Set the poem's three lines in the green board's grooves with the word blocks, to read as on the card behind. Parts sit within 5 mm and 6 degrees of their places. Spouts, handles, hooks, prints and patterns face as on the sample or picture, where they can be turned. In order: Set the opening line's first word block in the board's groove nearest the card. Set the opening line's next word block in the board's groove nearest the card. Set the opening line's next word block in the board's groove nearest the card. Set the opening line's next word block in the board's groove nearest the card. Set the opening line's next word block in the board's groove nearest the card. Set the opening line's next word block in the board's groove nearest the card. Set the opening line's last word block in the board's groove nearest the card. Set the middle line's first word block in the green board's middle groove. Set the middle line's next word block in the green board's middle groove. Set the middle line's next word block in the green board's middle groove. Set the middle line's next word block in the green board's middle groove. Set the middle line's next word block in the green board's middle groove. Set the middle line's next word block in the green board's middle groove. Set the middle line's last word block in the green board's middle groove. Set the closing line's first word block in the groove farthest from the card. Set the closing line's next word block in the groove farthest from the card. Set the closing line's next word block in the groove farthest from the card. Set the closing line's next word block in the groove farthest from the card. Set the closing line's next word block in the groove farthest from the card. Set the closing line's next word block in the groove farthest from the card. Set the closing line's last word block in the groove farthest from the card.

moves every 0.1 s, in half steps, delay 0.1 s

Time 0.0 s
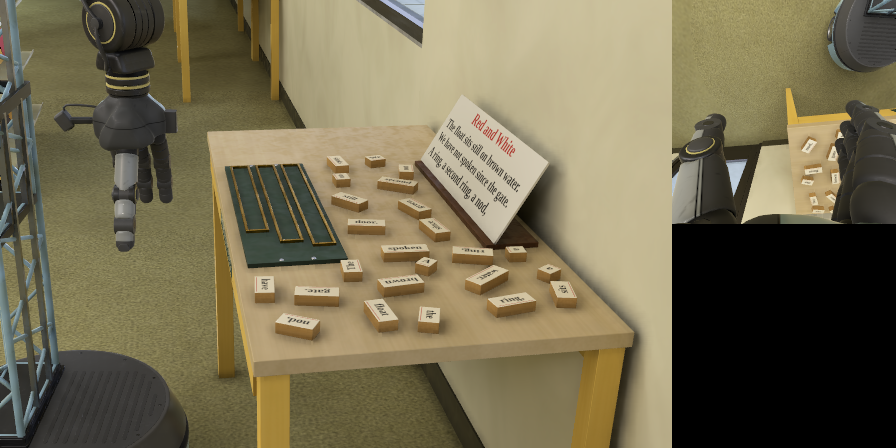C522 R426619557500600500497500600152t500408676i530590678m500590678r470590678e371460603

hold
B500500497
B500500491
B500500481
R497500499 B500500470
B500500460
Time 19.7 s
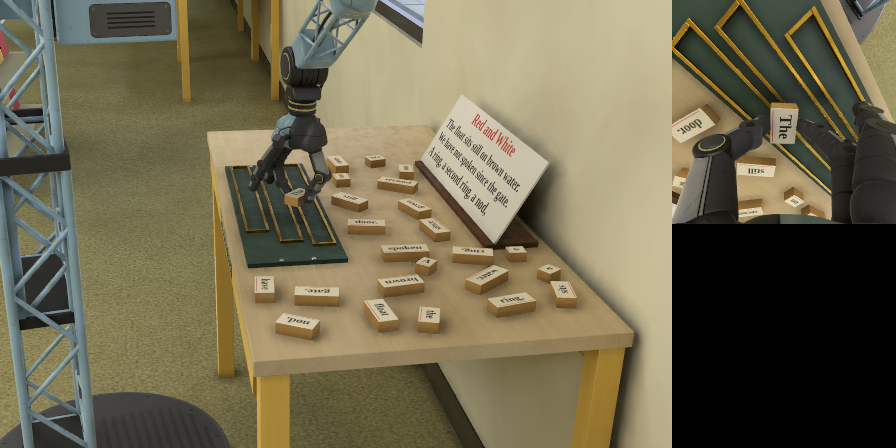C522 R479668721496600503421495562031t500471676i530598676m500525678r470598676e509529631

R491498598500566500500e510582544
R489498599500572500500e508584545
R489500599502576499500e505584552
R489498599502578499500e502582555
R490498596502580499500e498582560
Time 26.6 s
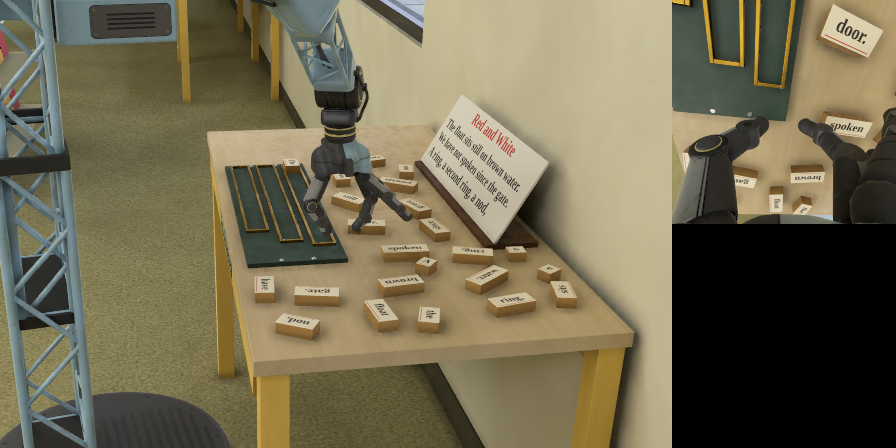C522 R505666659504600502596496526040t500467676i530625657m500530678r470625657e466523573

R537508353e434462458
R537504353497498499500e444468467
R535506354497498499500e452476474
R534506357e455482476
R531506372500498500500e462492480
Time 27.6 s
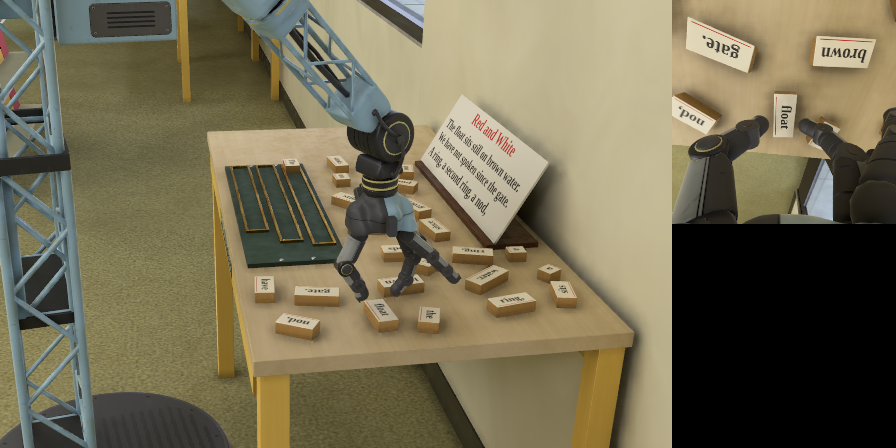C522 R519669601504600502596496529040t500467676i530625657m500530678r470625657e447516562

hold
hold
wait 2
R501500502
Re525476516
R499500503e547456532
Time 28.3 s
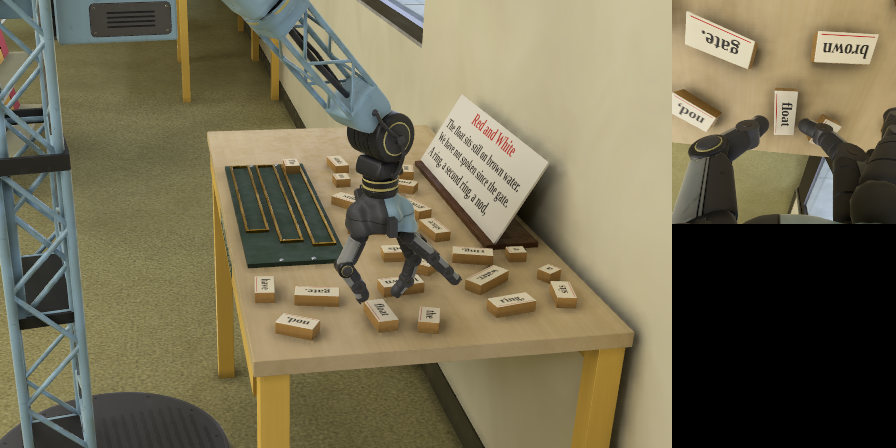C522 R519669600504600502596496529040t500467676i530625657m500530678r470625657e447516562

Re557442542
Re555450543
R499500498e554452546
Re552456547
Re552460550
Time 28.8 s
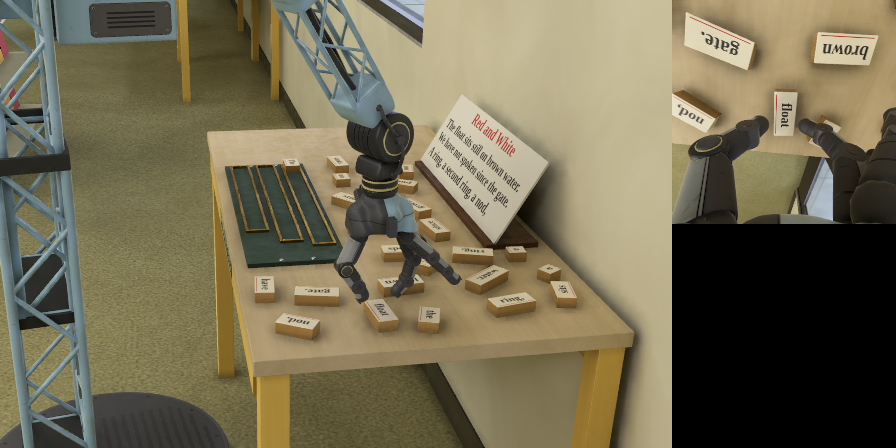C522 R519669600504600502596496529040t500467676i530625657m500530678r470625657e459504572

R500498500e550462550
Re547468550
Re544472549
Re542476548
Re537480544
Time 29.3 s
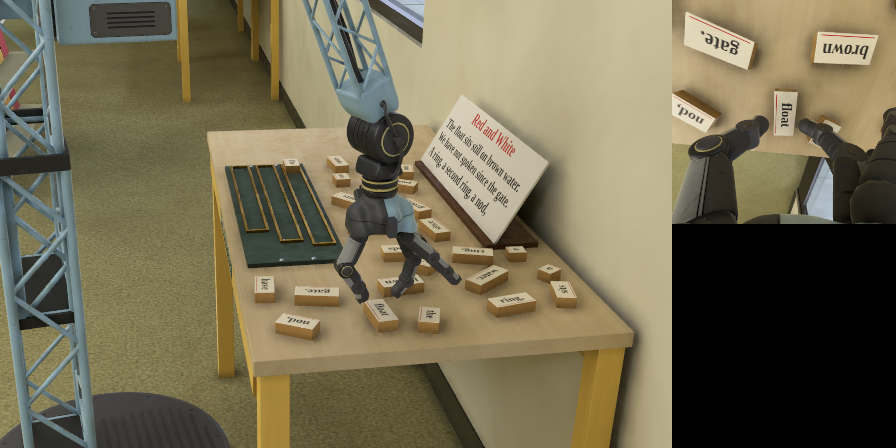C522 R519669600504600502596496529040t500467676i530625657m500530678r470625657e474494587

Re532484539
Re532488539
Re529488537
Re524490532
Re520492528
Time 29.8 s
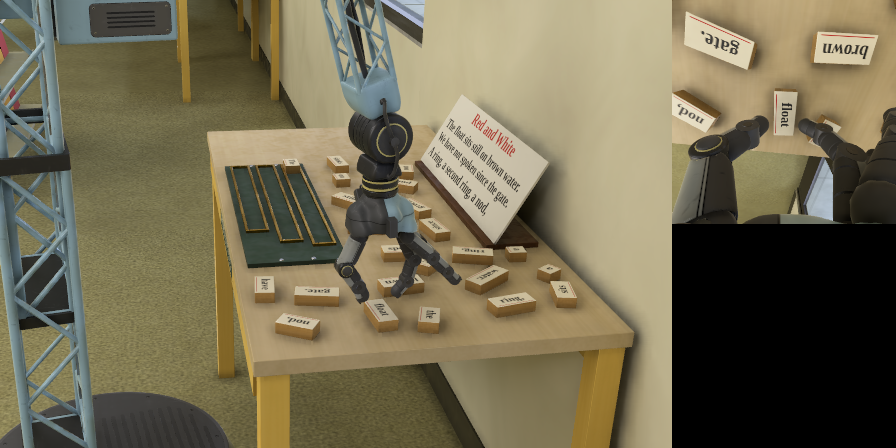C522 R519669600504600502596496529040t500467676i530625657m500530678r470625657e481490596

Re518494525
hold
hold
hold
hold
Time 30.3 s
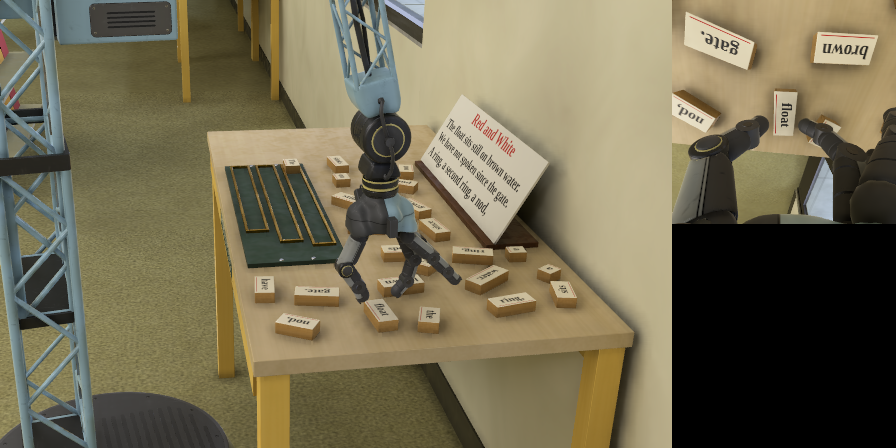C522 R519669600504600502596496529040t500467676i530625657m500530678r470625657e483489599

hold
R502504499t500497500m500503499
R503512501m500504499
R504520503t500497500m500503500
R504528503
R503532501
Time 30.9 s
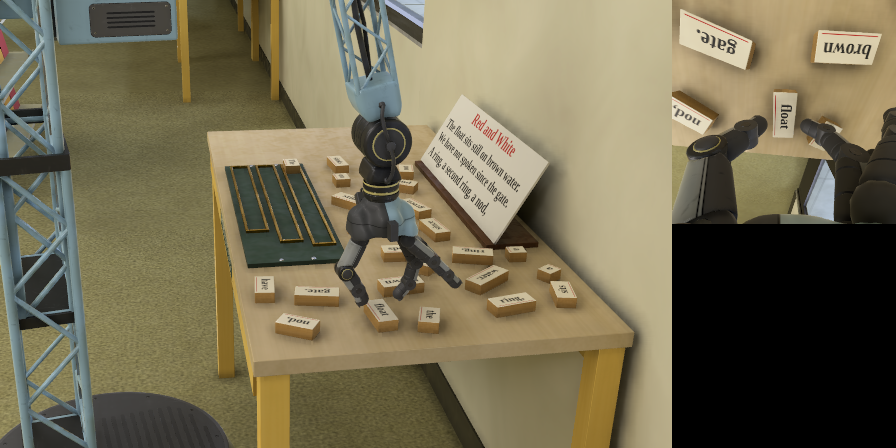C522 R520672600504600502596496529046t500465676i530625657m500533678r470625657e485493599

R500532500
R500522500
R498514501
R500506500
hold
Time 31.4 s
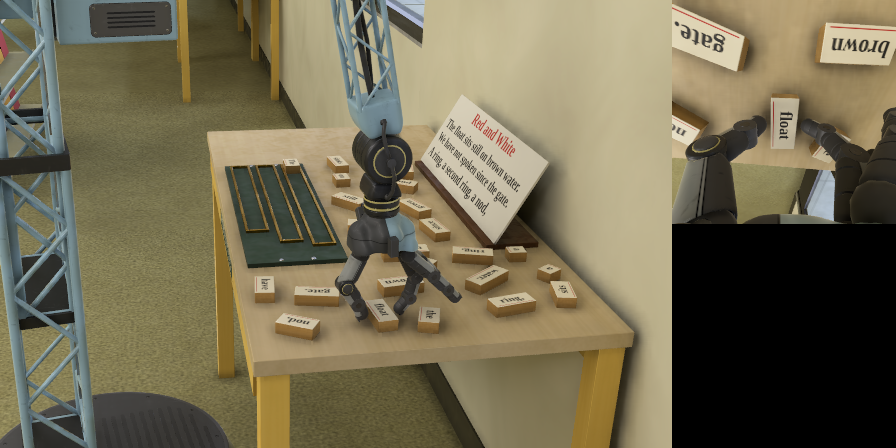C522 R520678601504600502596496529046t500464676i530625657m500534678r470625657e487498600

hold
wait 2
Rt500501500m500498500
Rt500505500m500495500
Rm500495500
Rt500505500m500495500
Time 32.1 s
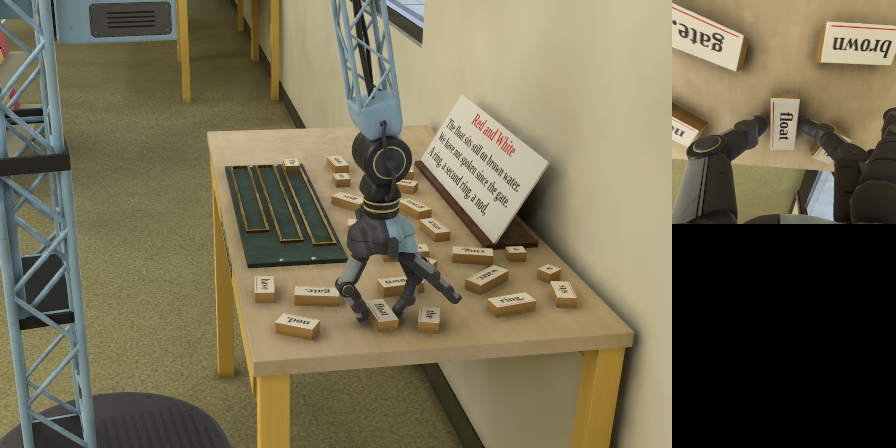C522 R520679601504600502596496529041t500466676i530625657m500531678r470625657e487498600

Rt500505500m500495500
Rt500504500m500495500
Rt500499500m500499500
Rt500502499i500498502m500495498r500498502
Rt500506498i500495505m500490496r500493506
Rt500509498i500493506m500487496
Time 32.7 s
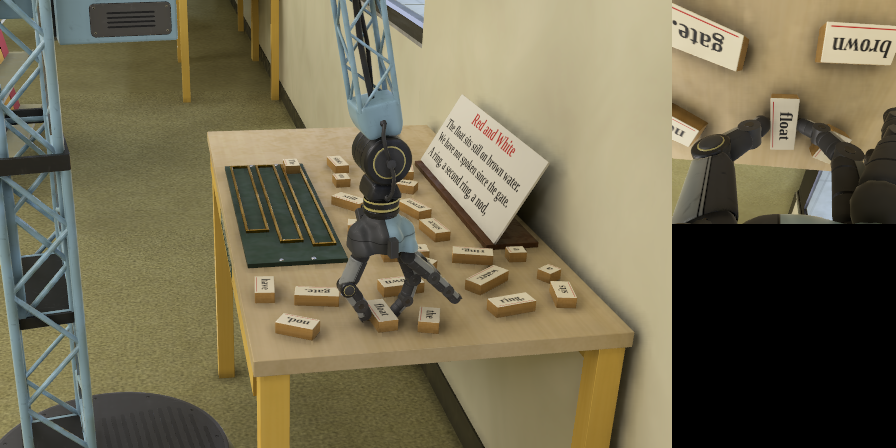C522 R520678601504600502596496529034t500470676i530624657m500526678r470625657e487498600

Rt500509498i500492506r500492506
R500494500i500492506r500492506
R499486503i500492506r500492506
R499476507i500492505r500492505
R496470518i500492505r500492505
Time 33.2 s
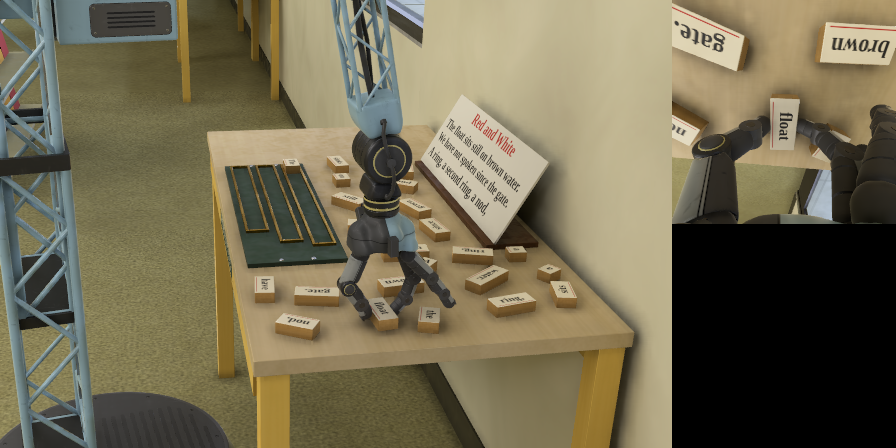C522 R520677601504600502596496529031t500471676i530612667m500525678r470612667e487495600

R490468541i500492505r500492505
R482470569i500492505r500492505
R479480588i500492504r500493504
R475490597498502501500
R472496601i500496502
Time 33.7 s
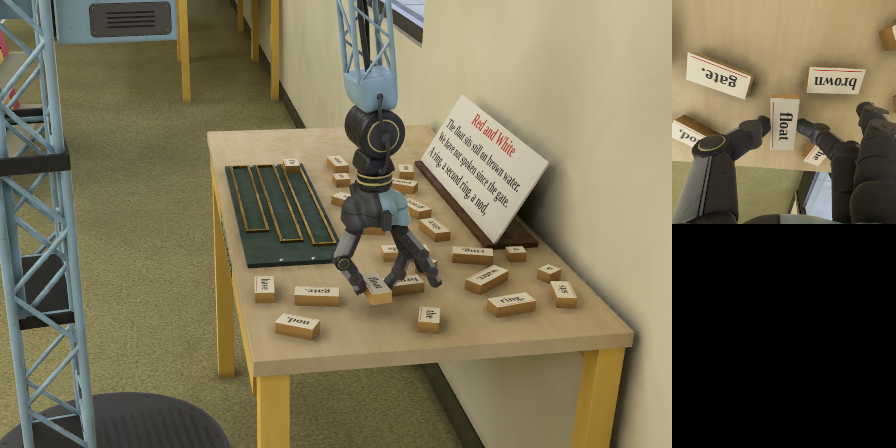C522 R517670613504600502596495529031t500471676i530601674m500525678r470601674e493488613

R473496605i500496502r500498501
R473496610500502500500e539492620
R470496618e530494615
R468496626e525496618
R465496634
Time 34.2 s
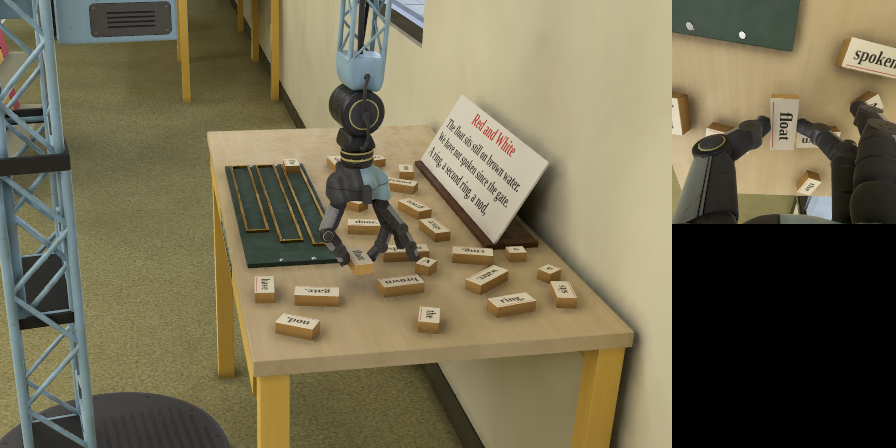C522 R509669644505600501596495527031t500471676i530595677m500525678r470598675e506485652

R466496636501502502500
R464498635
R464498637500502500500
R464498640500502500500
R464496640
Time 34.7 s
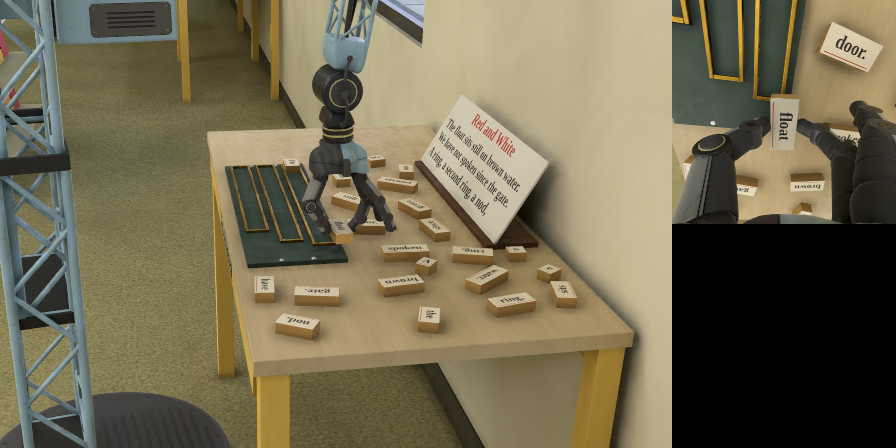C522 R501669675504600501597495526031t500471676i530595677m500525678r470598675e507484680

R464496637500502500500
R464498637500502500500
R465500641500502500500
R465500641500502500500
R465498639500502500500
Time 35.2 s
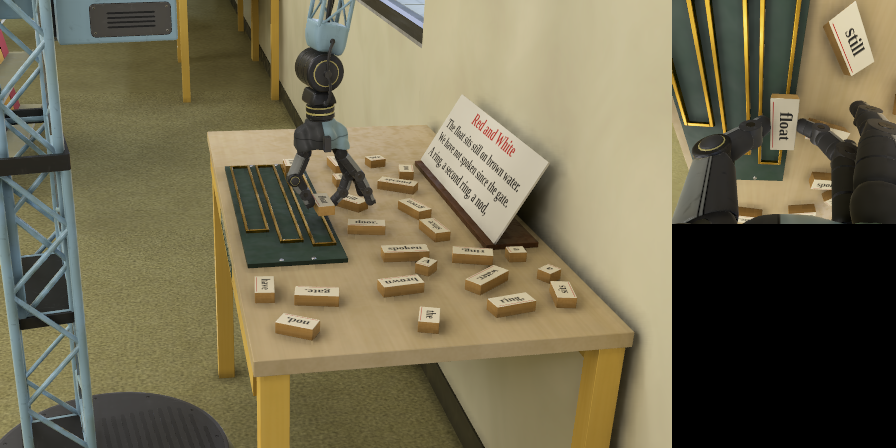C522 R492668714504600501597496523031t500471676i530595677m500525678r470598675e496484723

R464498637500502500500
R465500639500502500500
R465500639500502500500
R464500637502502499500
R465500634502502499500
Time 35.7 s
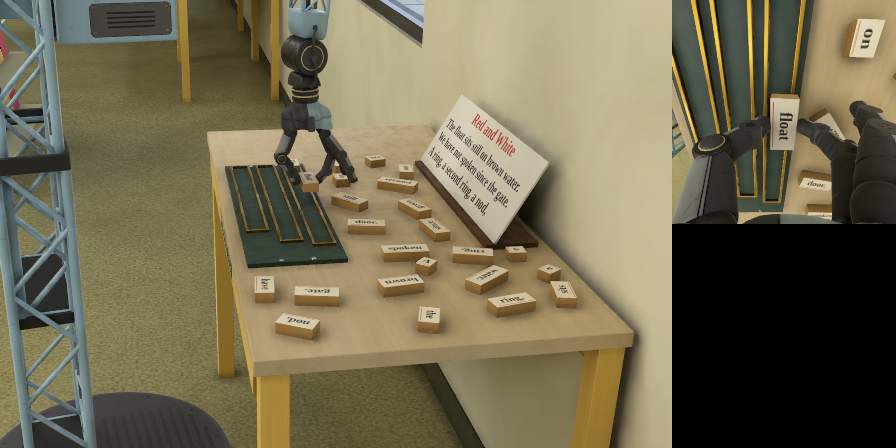C522 R483668750504600500598496521031t500471676i530595677m500525678r470598675e477483752

R470500618
R477500596500502500500
R484500563
R491500534
R497500511
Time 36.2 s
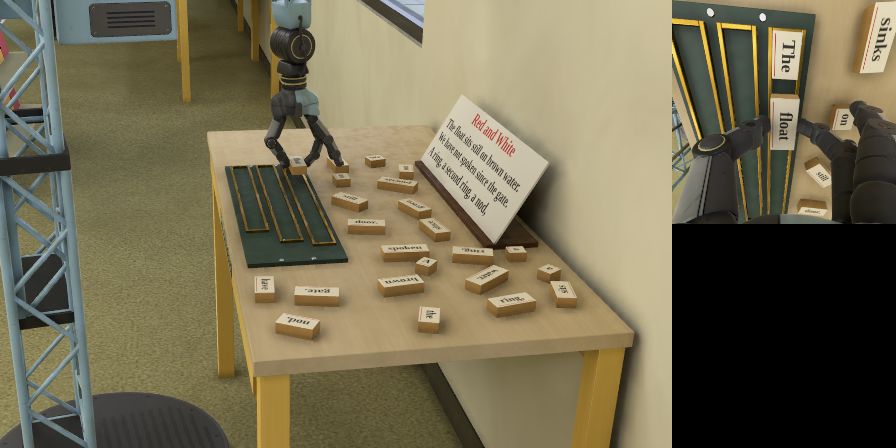C522 R476668775504600500598496519031t500471676i530595677m500525678r470598675e461484767

hold
R500500500
hold
hold
R502502499
R502508499503502501500
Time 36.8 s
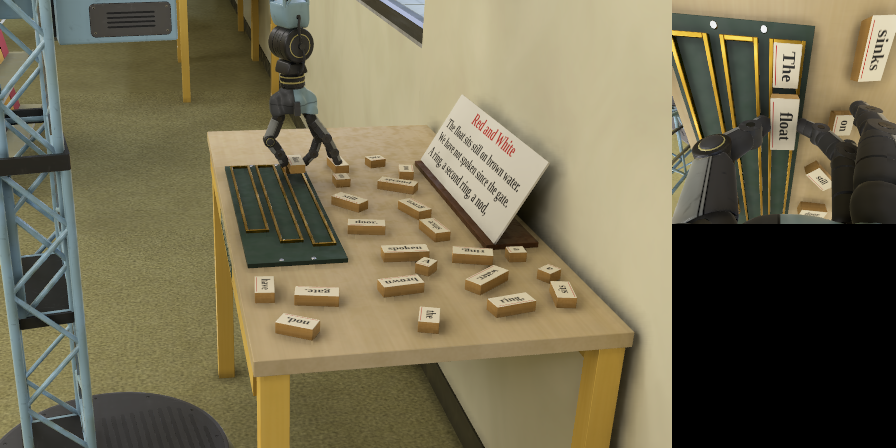C522 R476669776504600500598496520031t500471676i530595677m500525678r470598675e461485767

R501516502
R499522503
R498522505
R498520505
R500516504
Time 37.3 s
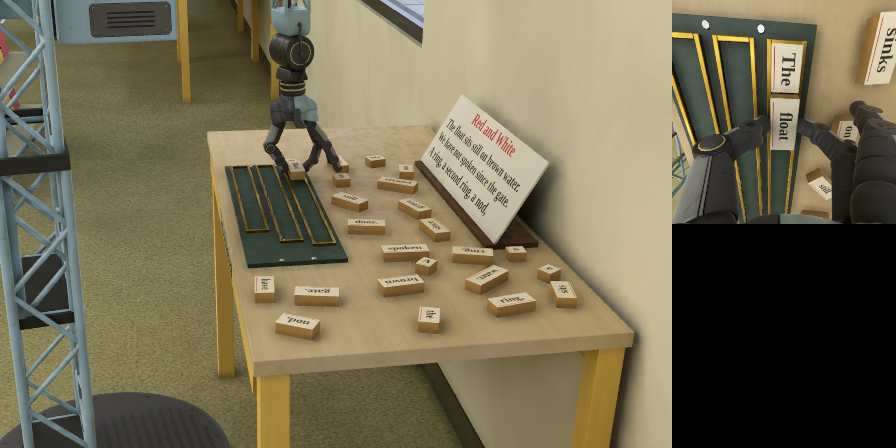C522 R476673776504600501598496519031t500471676i530595677m500525678r470598675e464489767

R500512504
R499510503
R500510500
R499508498
hold
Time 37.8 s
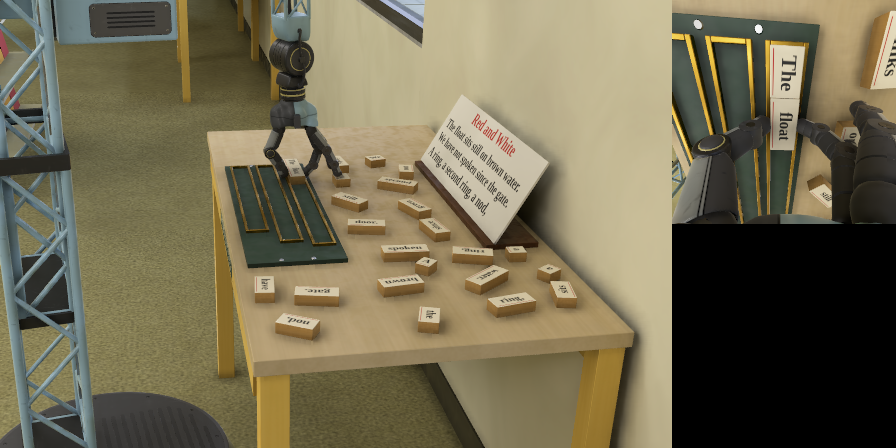C522 R476676777504600502598496519031t500471676i530595677m500525678r470598675e464492768

hold
Rt500506498m500492498r500499500
Rt500502500m500498500r500499500
Rt500499500m500501500r500501500
R500502500r500501500
Rt500499500
Rt500498500m500501500
Rt500498500
Rt500498500m500501500
Rt500498500
R501494497
R501486497
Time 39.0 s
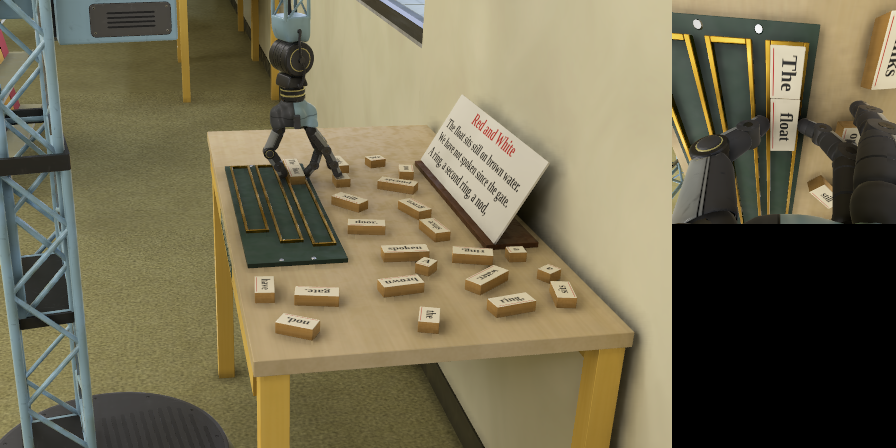C522 R476676777504600501598496519038t500468676i530595677m500528678r470598675e464492768

R502476499500502500500t500501500i500505497m500501500r500505497
R504470495500504500500t500501500i500517491r500514491
R514468484500512500500i500520488m500501500r500516490
R530472463500522500500i500516490m500501500r500516489
R555478437500538500500i500514490r500514490
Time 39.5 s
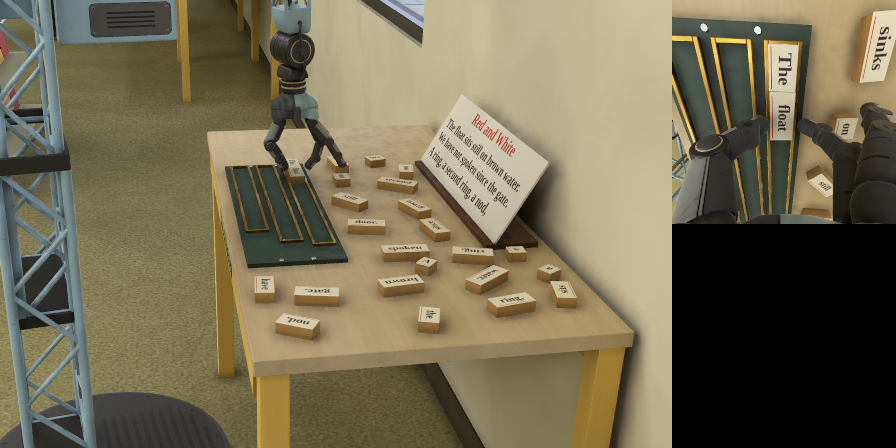C522 R478670775504600501599495513038t500468676i530611667m500529678r470612667e465485764

R575486415500554500500i500510492r500510492
R587492396501566502500i500507494
R595494385501570502500
R600494383500572500500i500502498
R599496384500574500500r500501499
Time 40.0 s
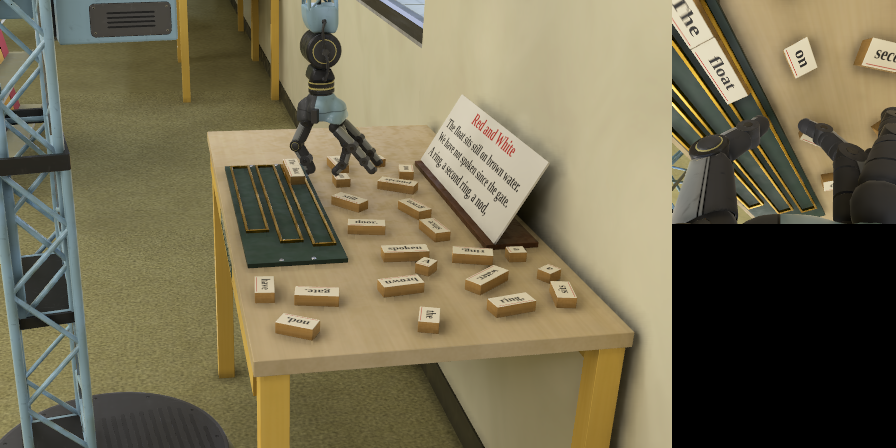C522 R496667754504600500595496468039t500468676i530623658m500530678r470624658e480483748

R599496384500574500500
R600496383498574501500
R600496383498572501500
R600498385499572498500
R599500384499572498500
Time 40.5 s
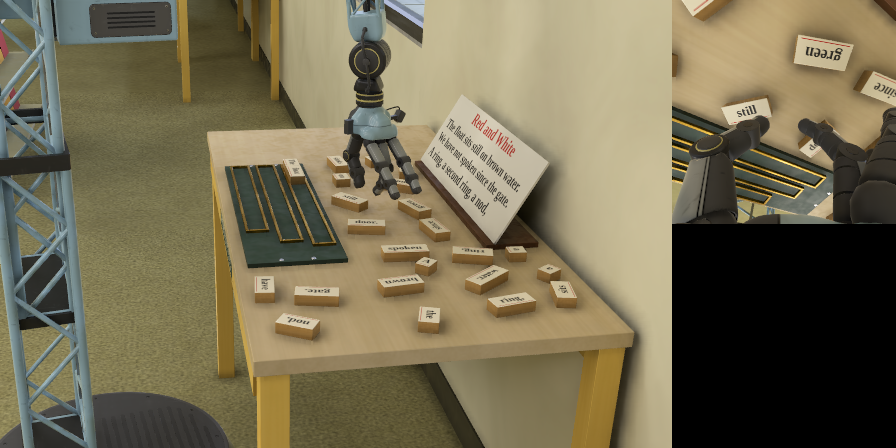C522 R521666724502600497555496416039t500468676i530624657m500530678r470624657e494484728

R598500382500572500500
R599498384500572500500
R599500384497574499500
R599500384497574499500
R599502384499572498500
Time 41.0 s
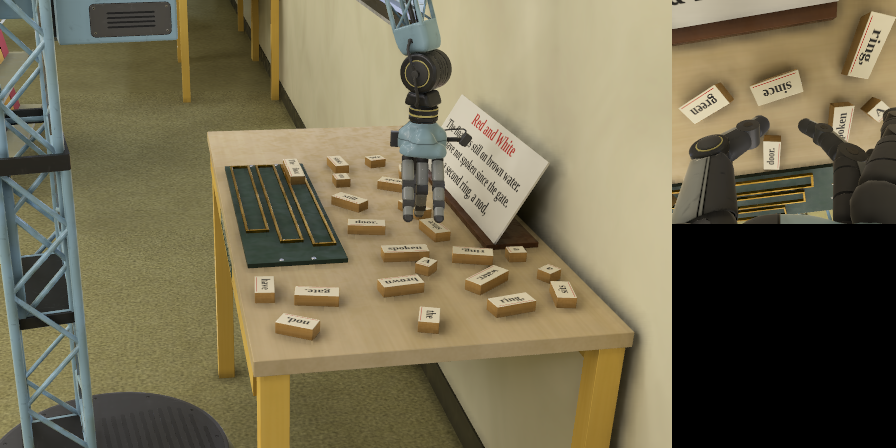C522 R549666690499600496486496401039t500468676i530624657m500530678r470624657e503496718

R600504383499572498500
R599508384499572498500
R600510385499572498500
R599510384499572498500
R600510381499572498500
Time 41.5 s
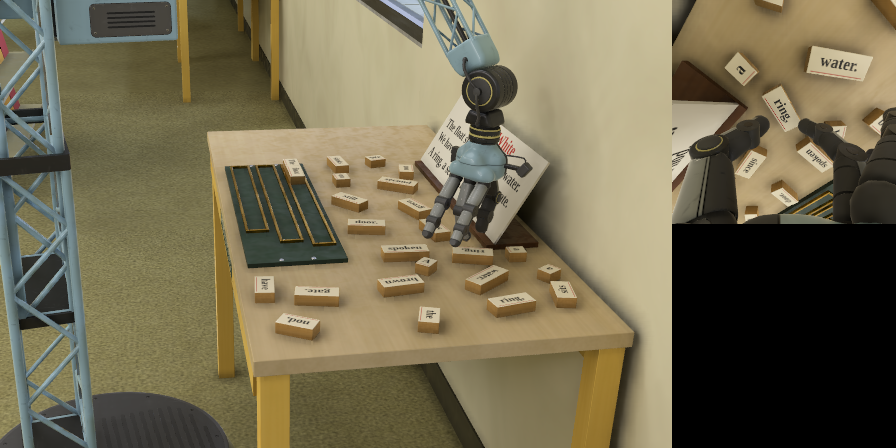C522 R574667661497600497429495430039t500468676i530624657m500530678r470625657e511517705

R597512385499572498500
R589512395499566498500
R579510406501558497500
R570508415500552496500
R562506426500546496500
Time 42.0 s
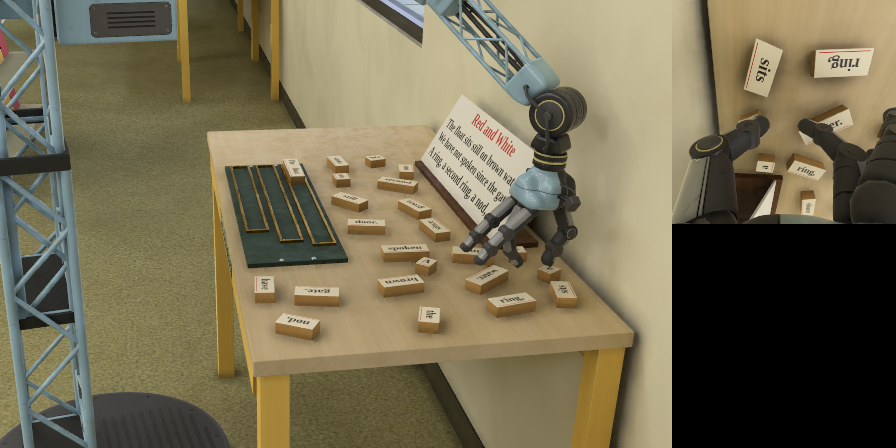C522 R597670634494600499402494481039t500468676i530624657m500530678r470625657e516540680

R546504446501534497500
R526502468501518497500
R510500485
R504500498501502497500
hold
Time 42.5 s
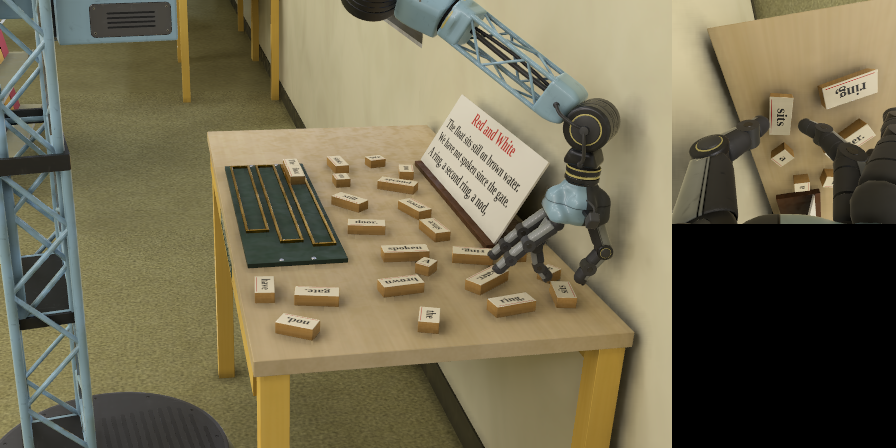C522 R604671624495600500400495502039t500468676i530624657m500530678r470625657e515549668

R502500499
hold
Rt500499500
R500504500t500496500m500504500
R503512501
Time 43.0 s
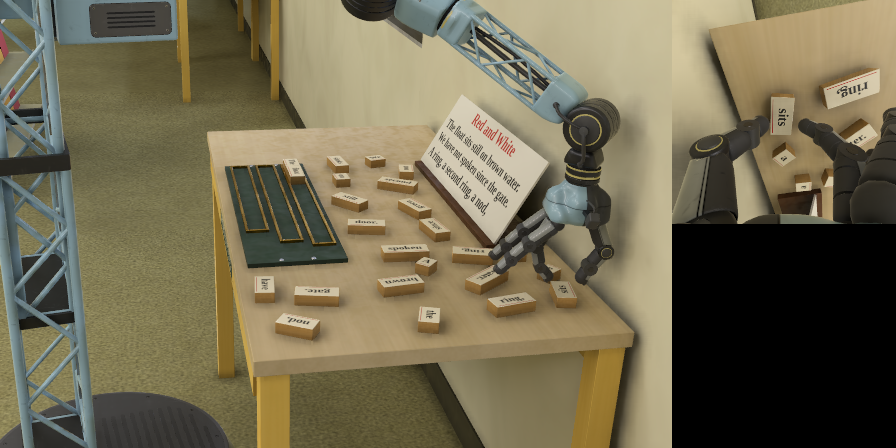C522 R605671624496600500400496502039t500468676i530624657m500530678r470625657e515549668

R502524504497500499500
R502532504
R502532504
R502522499
R500512500
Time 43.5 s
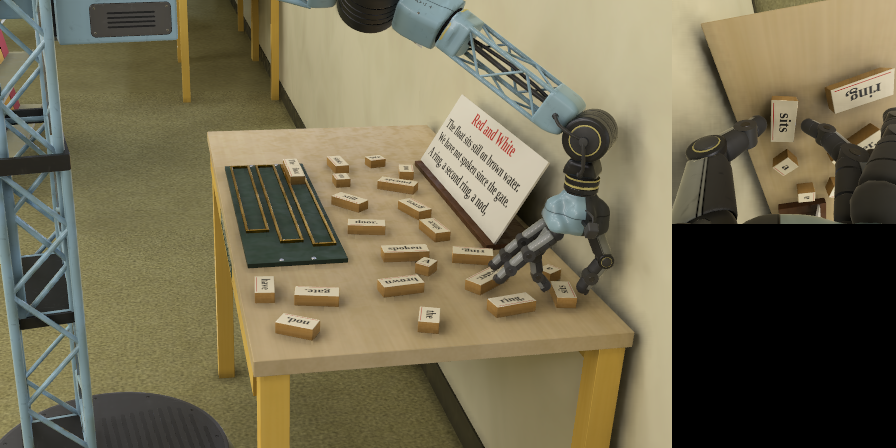C522 R605677625496600499400496502046t500464676i530624657m500534678r470625657e513556665

hold
hold
hold
Rt500502500m500498500
R500500500t500505500m500495500
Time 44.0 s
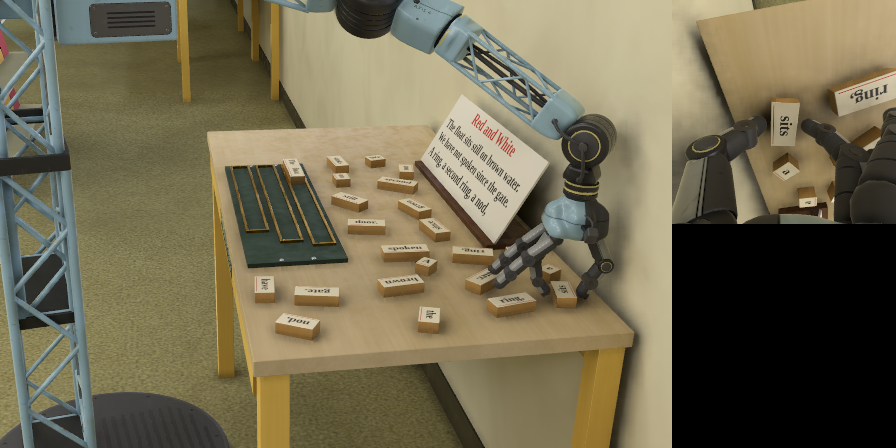C522 R605678625496600499400496502047t500464676i530624657m500534678r470625657e513556665

Rm500495500
R499500498t500505500m500495500
Rt500505500m500495500
Rt500505500m500495500
Rt500500501m500499500
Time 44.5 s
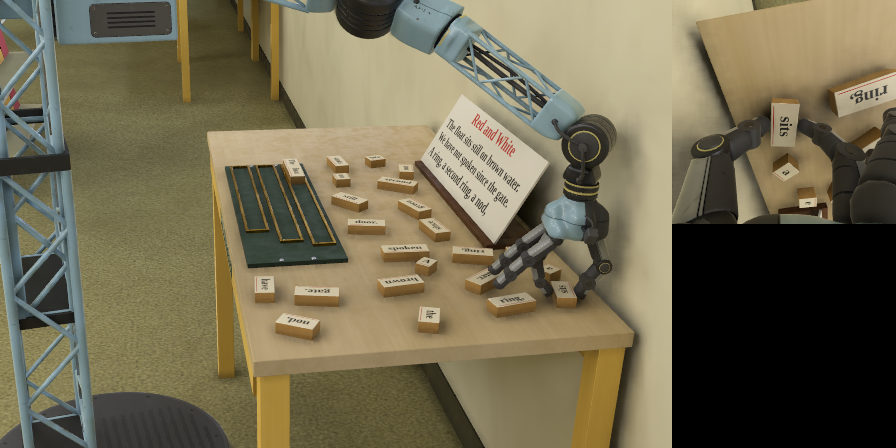C522 R605678624496600499400496502035t500470676i530624657m500528678r470625657e513556665

Rt500503499i500499501m500494498r500498501
Rt500506498i500494505m500489497r500493506
Rt500509497i500493506m500486496r500493506
R500498500i500492506m500487496r500492506
R500492500t500509497i500492506m500486496r500492506
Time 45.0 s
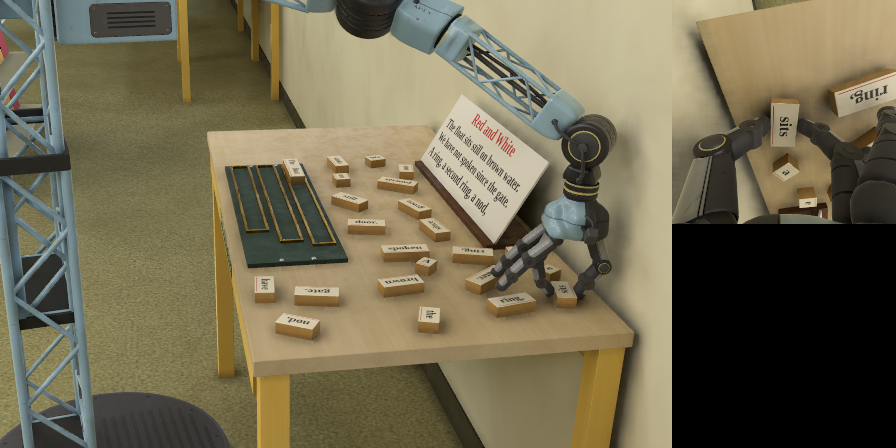C522 R605678624496600499400496502031t500471676i530618663m500526678r470617663e513556665

R498484501i500492506r500492506
R497476506500496500500i500492505r500492505
R487470514500490500500i500492505r500492505e510458544
R472468533500476500500i500492505r500492505
R454470550500466500500i500492505r500492505
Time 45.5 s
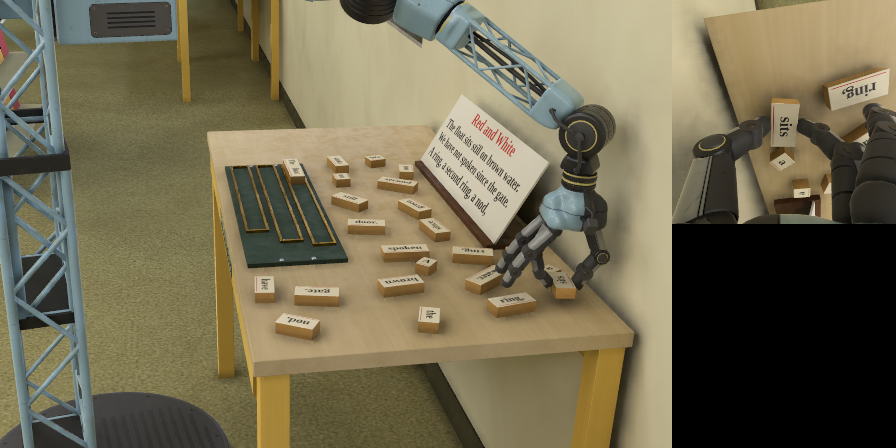C522 R603673627497600499400497494031t500472676i530606671m500526678r470605671e515547674

R438480567501454502500i500492504r500492504
R425488576499446503500i500493503
R417494586499438503500i500494503r500496501
R409494597499430503500r500497501e484416593
R402496605499424503500
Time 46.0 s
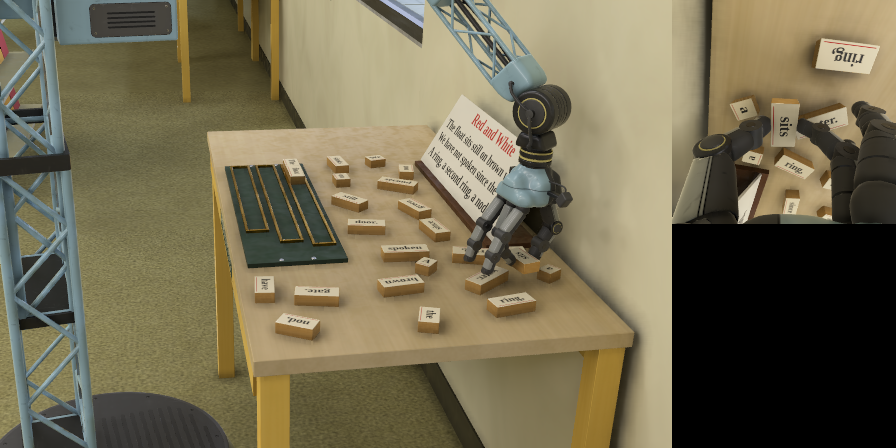C522 R584669647497600498415497447031t500472675i530596676m500526678r470596676e514524697

R399496608499424503500
R398496609499424503500
R398496607501424502500
R398496607501422502500
R400496606499424503500
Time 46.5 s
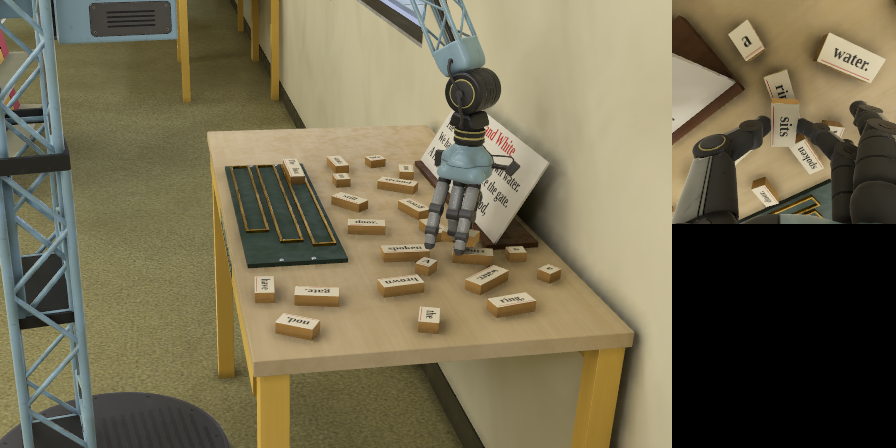C522 R558669674500600496467496406031t500472675i530595677m500526678r470595676e507501711

R400496606499424503500
R398496607501424502500
R399496604501424502500
R399498604501424502500
R400500606501424502500
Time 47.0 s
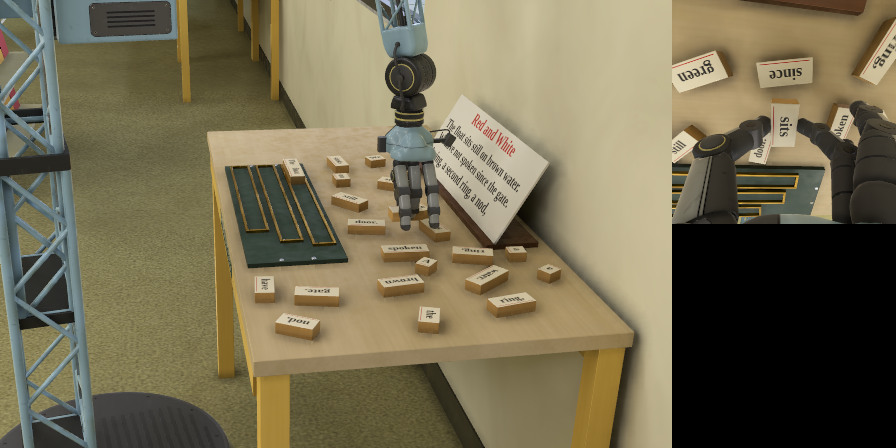C522 R535668699502600496528495404031t500472675i530595677m500526678r470595676e502489714

R400500606501424502500
R401498603501424502500
R399498604501426502500
R397500605501424502500
R400502606501424502500
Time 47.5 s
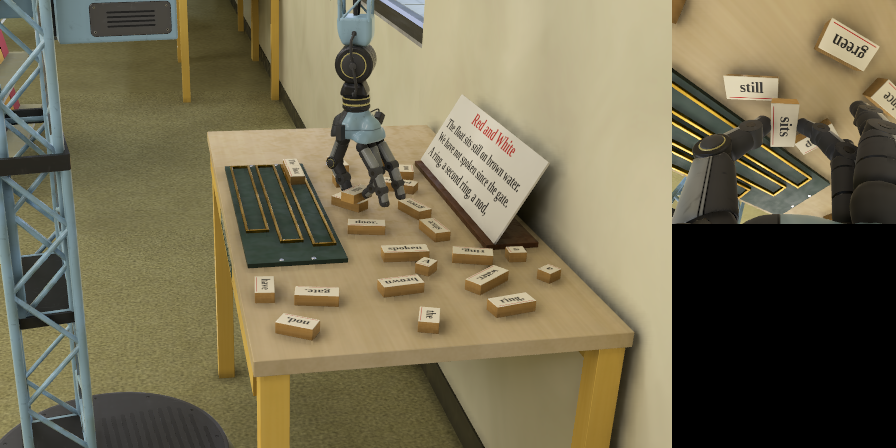C522 R509668726504600498582495443031t500472675i530595677m500526678r470595676e496484724

R402502605501426502500
R403502602500428500500
R410500591500434500500
R426500574500444500500
R449500552501460502500
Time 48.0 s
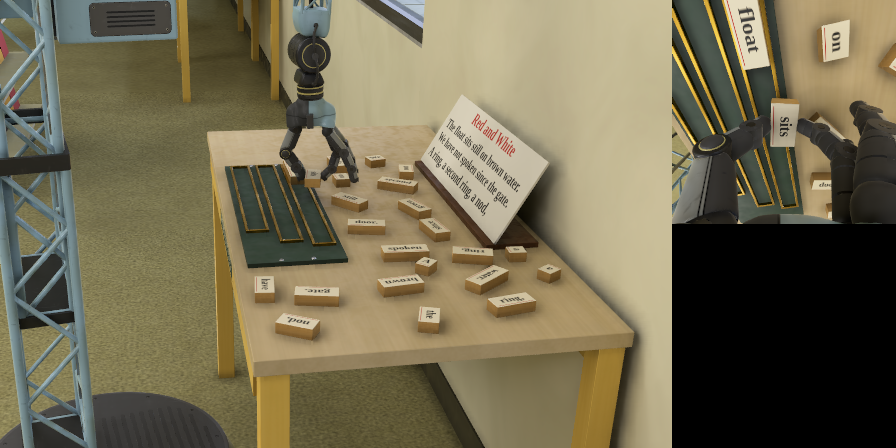C522 R485668751505600500600495504031t500472675i530595677m500526678r470595676e482483746

R471500531501478502500
R488500516500490500500
hold
hold
hold
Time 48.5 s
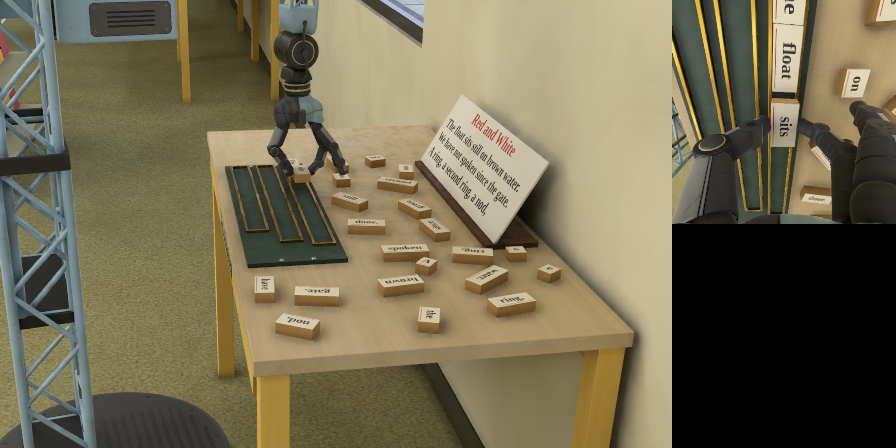C522 R480668757505600501598495519031t500472675i530595677m500526678r470595676e475484754

hold
hold
R498506501
R497512499503500501500
R496518502
